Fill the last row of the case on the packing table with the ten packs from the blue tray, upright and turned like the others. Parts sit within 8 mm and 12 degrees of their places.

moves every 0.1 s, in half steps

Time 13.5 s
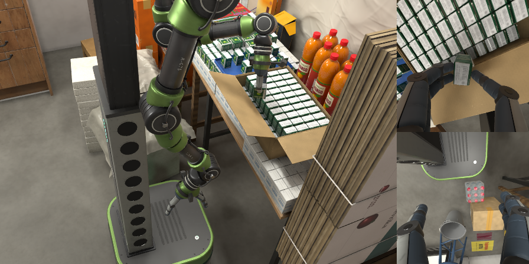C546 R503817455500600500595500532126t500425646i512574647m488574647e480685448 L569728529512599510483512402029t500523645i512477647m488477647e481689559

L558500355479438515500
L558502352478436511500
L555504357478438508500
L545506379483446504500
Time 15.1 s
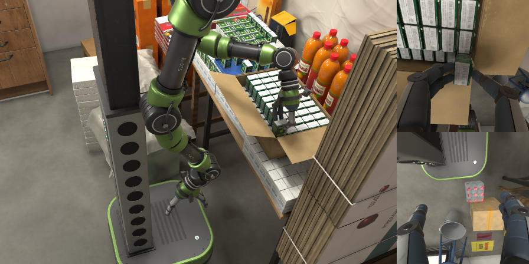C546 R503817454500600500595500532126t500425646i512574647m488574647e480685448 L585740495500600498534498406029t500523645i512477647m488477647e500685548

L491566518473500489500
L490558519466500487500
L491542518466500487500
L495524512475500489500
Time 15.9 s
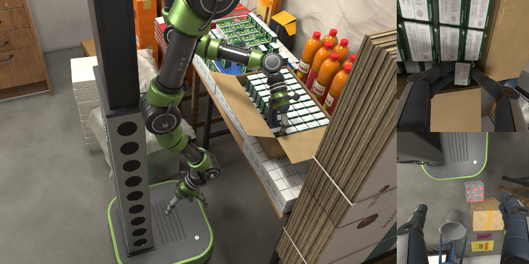C546 R503817455500600500595500532126t500425646i512574647m488574647e480685448 L583751498509596474532472409032t500525646i512476647m488476647e492688555

Lt500502500i500497500m500497500
Li500497500m500497500
hold
hold
L498496501
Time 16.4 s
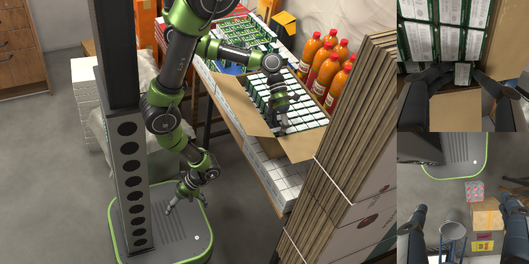C546 R503817455500600500595500532126t500425646i512574647m488574647e480685448 L583751498509596474532472409037t500527646i512473647m488473647e492688555

L498490501
L498478501t500504500i500497500m500497500
L495454504502502499500t500506500i500495500m500495500
L492432515503506497500
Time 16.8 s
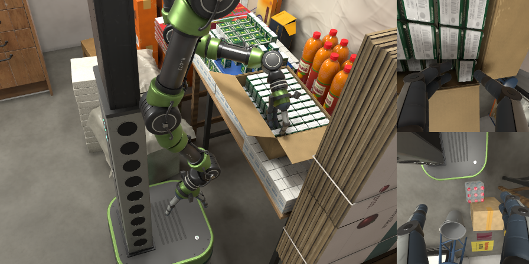C546 R503817455500600500595500532126t500425646i512574647m488574647e480685448 L583747499509596474532473409042t500530646i512471647m488471647e491688555

L477436556510520494500
L460458602519536492500
L447480633527548488500
L443492644529554488500
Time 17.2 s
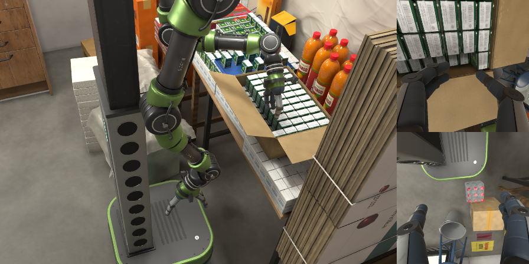C546 R503817455500600500595500532126t500425646i512574647m488574647e480685448 L578738514510598482513481403047t500533646i512468647m488468647e485689558

L442498648529554488500
L442500648531554487500
L440502647531554487500
L442500645532554486500
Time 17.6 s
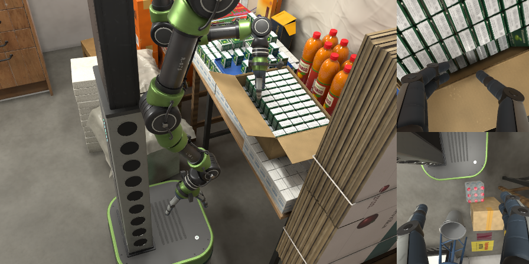C546 R503817455500600500595500532126t500425646i512574647m488574647e480685448 L568738541515599496479499402047t500533646i512468647m488468647e477690561

L442500645534554482500
L442502643535554476500
L442502640536552475500
L441502638539548475500
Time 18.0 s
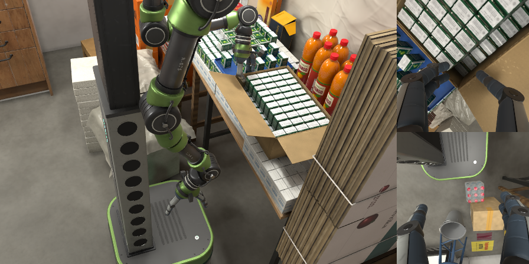C546 R503817455500600500595500532126t500425646i512574647m488574647e480685448 L558738567530595508450523416047t500533646i512468647m488468647e466690560

L441502638541548481500
L441506641542550488500
L443510644537552498500
L447514642532550504500
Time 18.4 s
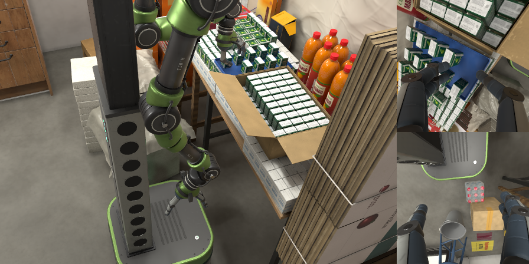C546 R502817455500600500595500532126t500425646i512574647m488574647e480685448 L548739593543588518432546443047t500533646i512468647m488468647e459689555

L454516620523542509500
L465514589516532510500
L480510551
hold
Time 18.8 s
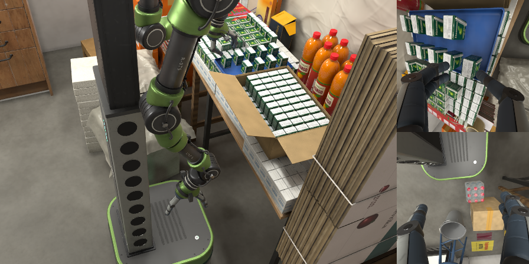C546 R503817455500600500595500532126t500425646i512574647m488574647e480685448 L541741610544588518420547464047t500533646i512468647m488468647e463689554

hold
hold
hold
L501526502498500507500
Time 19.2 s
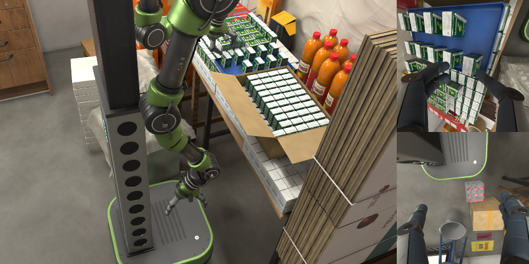C546 R502817455500600500595500532126t500425646i512574647m488574647e480685448 L541741611543588519419547465047t500533646i512468647m488468647e463689554

L503552503495500512500
L505564503494500515500
L504556502495500512500
L500538500496500508500
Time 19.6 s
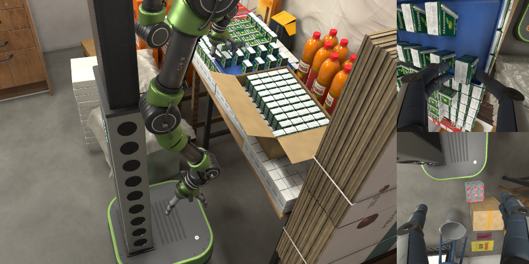C546 R503817455500600500595500532126t500425646i512574647m488574647e480685448 L542751611536592516416540463047t500533646i512468647m488468647e467690557

L497522500
L492504496
L486494493t500499500i500501500m500501500
L484486493t500496499i500504499m500504499
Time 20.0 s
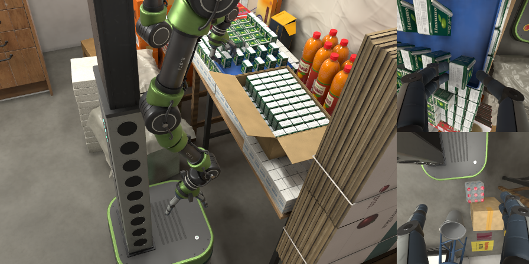C546 R503817455500600500595500532126t500425646i512574647m488574647e480685448 L541753611535593515415538463047t500533646i512468647m488468647e467690557

L485486494t500497500i500504500m500504500
L488486495t500497499i500503499m500503499
L488490495t500494499i500505499m500505499
L491494495t500497500i500503500m500503500
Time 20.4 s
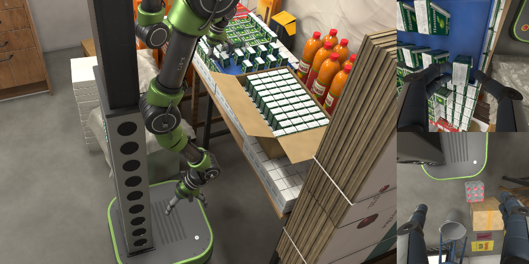C546 R502817455500600500595500532126t500425646i512574647m488574647e480685448 L539751610535593515415538463040t500529645i512472646m488472646e465689556

Lt500497501i500504501m500504501
L499498498t500497501i500504501m500504501
Lt500496500i500505500m500505500
Lt500499500i500502500m500502500
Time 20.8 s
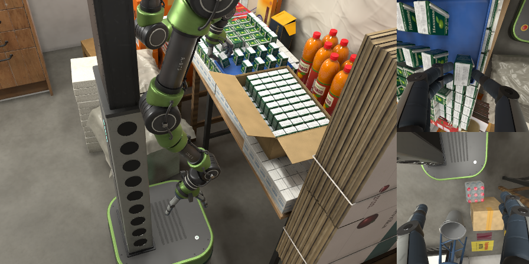C546 R503817455500600500595500532126t500425646i512574647m488574647e480685448 L538751610535593515415538463032t500525646i512477647m488476647e465689555

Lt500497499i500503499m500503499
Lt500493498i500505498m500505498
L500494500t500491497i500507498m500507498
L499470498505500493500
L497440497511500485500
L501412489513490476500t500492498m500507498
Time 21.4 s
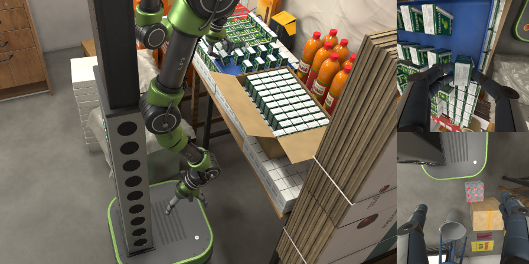C546 R503817455500600500595500532126t500425646i512574647m488574647e480685448 L538746610538591518417542464029t500524645i512477647m488477647e463689554

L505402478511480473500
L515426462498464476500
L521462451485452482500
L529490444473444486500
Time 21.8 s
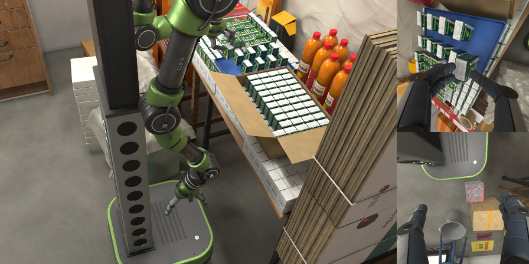C546 R502817455500600500595500532126t500425646i512574647m488574647e480685448 L540732604546584527432554450020t500519644i512481646m488482645e456688550

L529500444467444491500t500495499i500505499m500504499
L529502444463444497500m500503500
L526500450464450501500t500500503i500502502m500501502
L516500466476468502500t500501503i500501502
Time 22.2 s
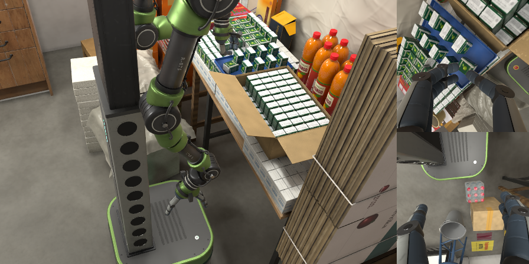C546 R503817455500600500595500532126t500425646i512574647m488574647e480685448 L546733594540588524457542420013t500515644i512485645m488485645e457688552

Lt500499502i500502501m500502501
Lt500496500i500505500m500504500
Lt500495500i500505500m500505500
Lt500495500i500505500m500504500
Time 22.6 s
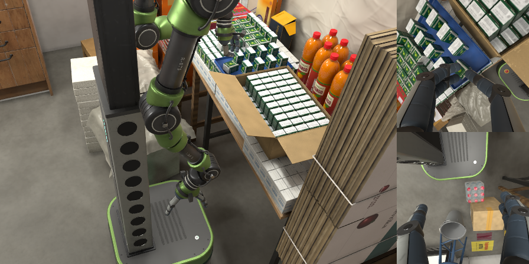C546 R503817455500600500595500532126t500425646i512574647m488574647e480685448 L547733592538590522462537415007t500512645i512489647m488488646e458688553

Lt500495500i500505500m500505500
L500500500500498500500t500504500i500496500m500497500
L502506506494484505500t500514500i500487500m500488500
L503512513486466512500t500522500i500480500m500479500
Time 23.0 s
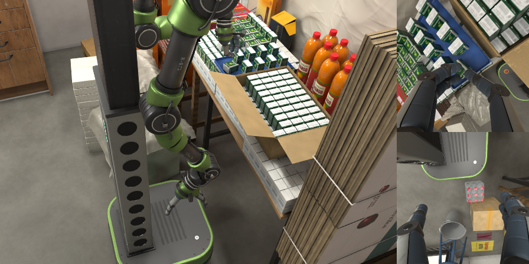C546 R502817455500600500595500532126t500425646i512574647m488574647e480685448 L547733592537590522464536414011t500514646i512487647m488487646e458688553

L506522523478444521500t500525500i500477500m500477500
L510528531472428526500i500481500m500481500
L511530535469422531500
L510530536466420534500
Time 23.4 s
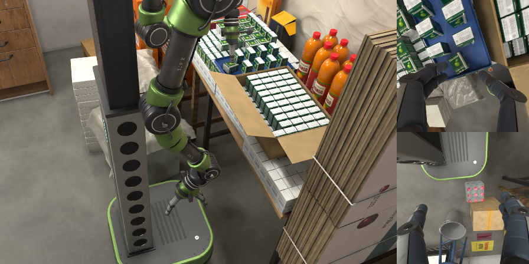C546 R502817455500600500595500532126t500425646i512574647m488574647e480685448 L548738597514597518497518402057t500538646i512464647m488464647e468690558

L508530535466420534500
L508530535467420533500
L506526529472432526500
L504520523480448520500
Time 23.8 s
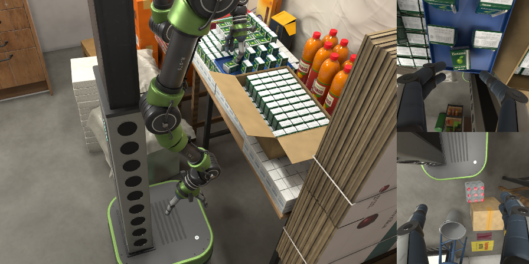C546 R503817455500600500595500532126t500425646i512574647m488574647e480685448 L549743603489599498542502409060t500539646i512462647m488462647e480689567

L500510513488470510500
hold
hold
hold
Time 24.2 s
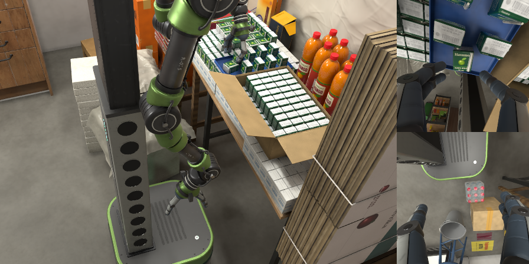C546 R503817455500600500595500532126t500425646i512574647m488574647e480685448 L549745605485598490554500416060t500539646i512462647m488462647e482689569

L497500497501500502500
L499502498
L499518498
L499536498
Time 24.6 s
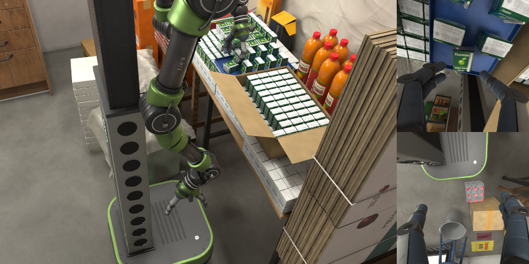C546 R503817455500600500595500532126t500425646i512574647m488574647e480685448 L549746605485598491554500416060t500539646i512462647m488462647e482689569

L499550498
L499554498
L500550500502500499500
L497540500
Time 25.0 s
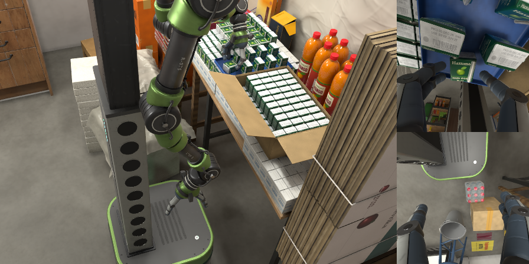C546 R503817455500600500595500532126t500425646i512574647m488574647e480685448 L549755604485598491554500416060t500539646i512462647m488462647e482689570

L497528500
L497516500t500497500i500503500m500503500
L499508498t500495500i500505500m500505500
Lt500495500i500505500m500505500
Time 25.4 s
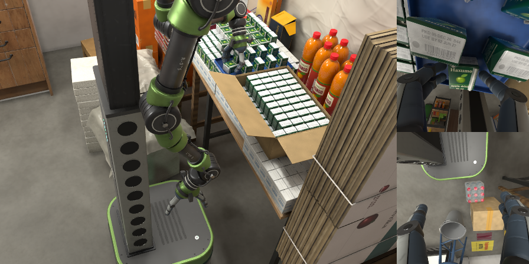C546 R503817455500600500595500532126t500425646i512574647m488574647e480685448 L549759604485598491554501416056t500537646i512464647m488464647e483689570

Lt500495500i500505500m500505500
Lt500495500i500505500m500505500
Lt500495500i500505500m500505500
Lt500495500i500505500m500505500
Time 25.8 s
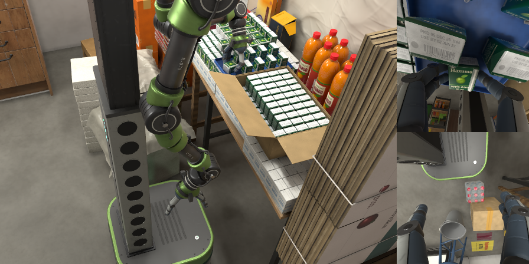C546 R503817455500600500595500532126t500425646i512574647m488574647e480685448 L549760604485598491554501416045t500531646i512470647m488470647e483689570

Lt500499500i500501500m500501500
Lt500496499i500503499m500502499
Lt500492498i500506499m500505499
L500498500t500490497i500507498m500507498
L499486498
L497472500502504499500i500508498m500507499
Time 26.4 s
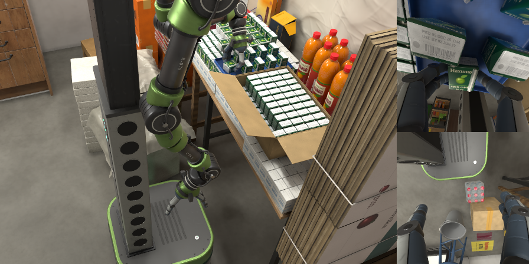C546 R503817455500600500595500532126t500425646i512574647m488574647e480685448 L549758604485598491554501416042t500529645i512470647m488470646e483689570

L493462498505522491500
L487460497509540482500
L485468494511548470500
L483478496513548460500
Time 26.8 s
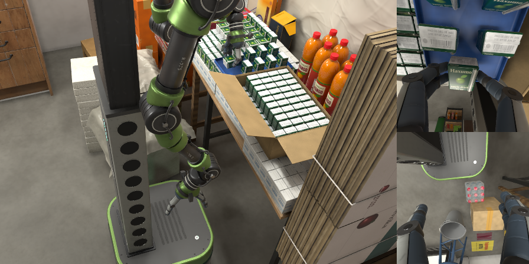C546 R503817455500600500595500532126t500425646i512574647m488574647e480685448 L547752604497600499533500406042t500529645i512470647m488470647e479689567

L482488494514542452500
L482492497513536447500
L483496499511528444500
L484498500509522440500
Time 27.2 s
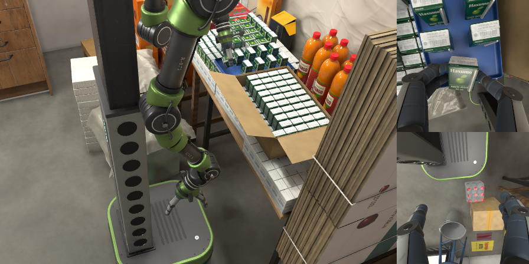C546 R502817455500600500595500532126t500425646i512574647m488574647e480685448 L545751604531595504512500401042t500529645i512470647m488470647e469690558

L487502500508514435500
L489502499507506434500
L489504499506502435500
L490506498504500434500
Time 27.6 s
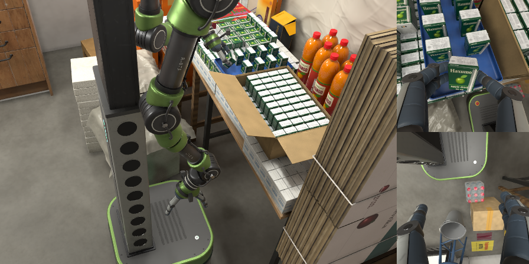C546 R502817455500600500595500532126t500425646i512574647m488574647e480685448 L544751604566575505508500400042t500529645i512470647m488470647e464689548

L492506499506500432500
L492508499506500432500
L493510501507500434500
L496512501506498435500
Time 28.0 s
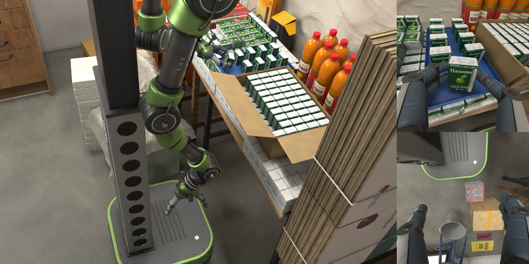C546 R502817455500600500595500532126t500425646i512574647m488574647e480685448 L543752604591541507507500400042t500529645i512470647m488470647e467688545

L497510500505498446500
L498508501505498459500
L498504501503500476500
hold
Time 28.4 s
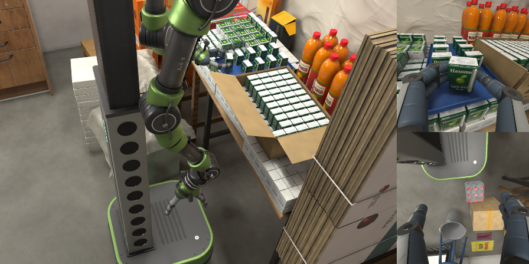C546 R502817455500600500595500532126t500425646i512574647m488574647e480685448 L543753604598517508509500400042t500529645i512470647m488470647e470689552

hold
hold
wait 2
L502510499500502500500
L502518499
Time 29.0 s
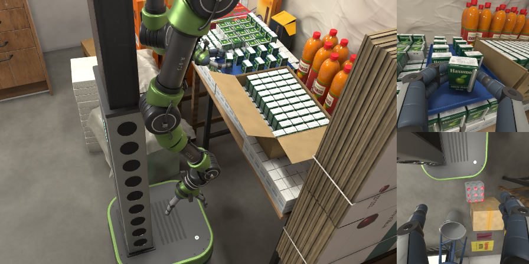C546 R502817455500600500595500532126t500425646i512574647m488574647e480685448 L543754604598517508508500400042t500529645i512470647m488470647e470689553

L502522499500502500500
L502518499
L500512500
L500506500t500494499i500506499m500506499
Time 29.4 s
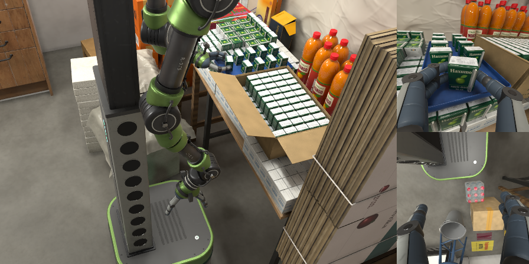C546 R503817455500600500595500532126t500425646i512574647m488574647e480685448 L544757604598517507507500400042t500529645i512470647m488470647e471690556

Lt500498500i500502500m500502500
Lt500501500i500499500m500499500
Lt500502500i500498500m500498500
Lt500503500i500497500m500497500
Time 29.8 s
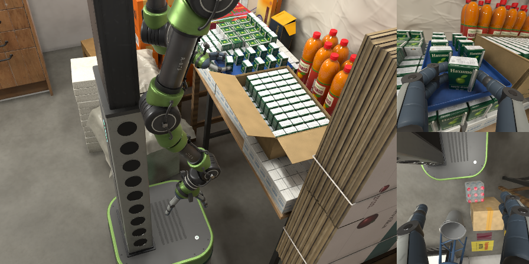C546 R502817455500600500595500532126t500425646i512574647m488574647e480685448 L544757604598517507507500400046t500531645i512469647m488469647e471690557

Lt500504500i500496500m500496500
Lt500505500i500496500m500495500
hold
Lt500503500i500498500m500498500
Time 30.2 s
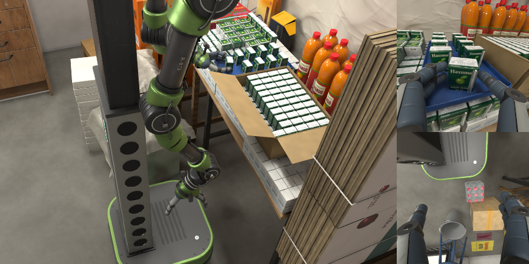C546 R502817455500600500595500532126t500425646i512574647m488574647e480685448 L544757604598517507507500400055t500536645i512465647m488464647e471690557

hold
hold
L499490498
L499478498
L499462498
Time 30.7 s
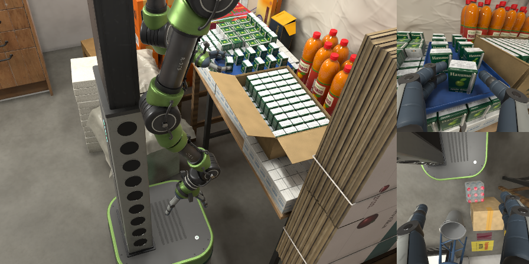C546 R503817455500600500595500532126t500425646i512574647m488574647e480685448 L544755604598517507507500400057t500537645i512464647m488464647e471690555

L500446500501502502500
L500432500512510508500
L500428500526520515500t500496500i500504500m500504500
L501444502539530525500t500497500i500503500m500503500
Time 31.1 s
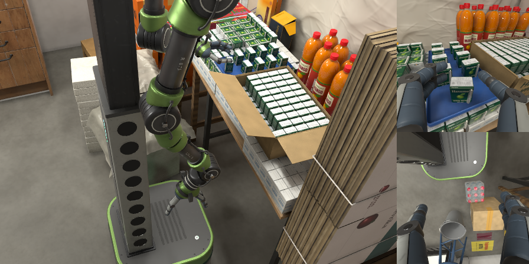C546 R502817455500600500595500532126t500425646i512574647m488574647e480685448 L544744604597524501499510401053t500536645i512465647m488465647e469689548

L501464502549538530500t500497500i500503500m500503500
L501482502554542533500t500497500i500502500m500502500
L501490504555542535500t500494499i500505499m500505499
L503494503556542536500t500498500i500502500m500502500
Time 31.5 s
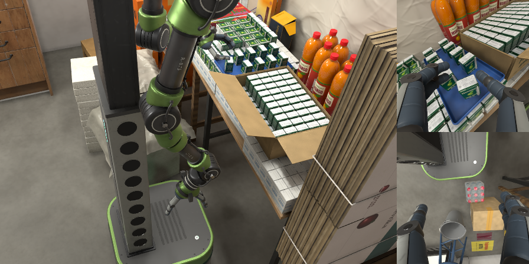C546 R503817455500600500595500532126t500425646i512574647m488574647e480685448 L544741604588545489470538413045t500531645i512469646m488469646e467689548

L503496500556542536500t500501500i500499500m500499500
L502496499556542536500i500498500m500499500
L502496499556542536500i500499500m500499500
L503496500556542536500
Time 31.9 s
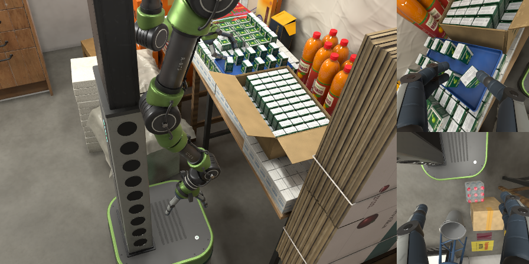C546 R502817455500600500595500532126t500425646i512574647m488574647e480685448 L544741604572568488439554442048t500533645i512468647m488468647e465689550

L503496500556542536500
L503500497555542535500
L503502497552540534500
L503504497546534530500
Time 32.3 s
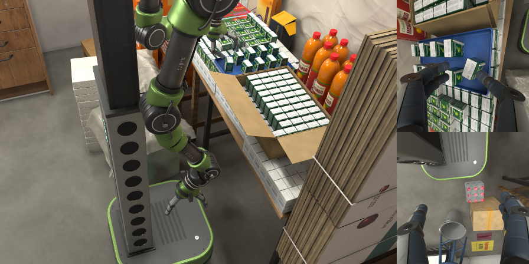C546 R503817455500600500595500532126t500425646i512574647m488574647e480685448 L544741604553585498417552480048t500533645i512468647m488468647e464689553

L502504499534526521500
L499504498519514513500
hold
hold
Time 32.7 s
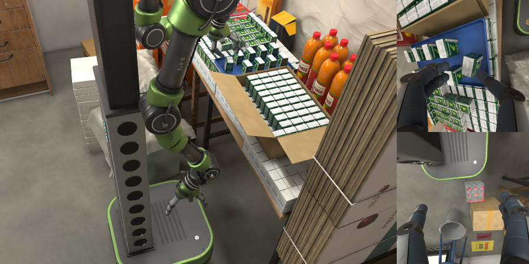C546 R503817455500600500595500532126t500425646i512574647m488574647e480685448 L544742604546589504412546493048t500533645i512468647m488468647e463689555

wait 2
L500498500
L500512500500502503500
L501538502499504508500
L501556502500504513500
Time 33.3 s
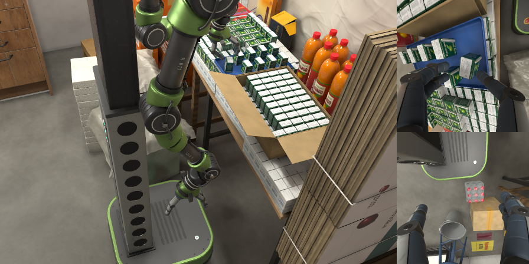C546 R502817455500600500595500532126t500425646i512574647m488574647e480685448 L544745604544590503411544494048t500533645i512468647m488468647e464689555

L503556503499504514500
L501544502499502511500
L500530500
L494514500
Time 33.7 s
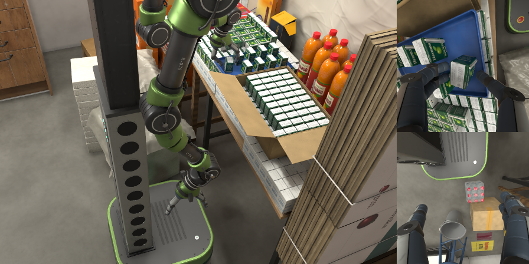C546 R503817455500600500595500532126t500425646i512574647m488574647e480685448 L544754605538593502408538495048t500533645i512468647m488468647e467690558

L489498499
L483488499t500499500i500501500m500501500
L483486499t500495499i500504499m500504499
L486486499t500499500i500501500m500501500
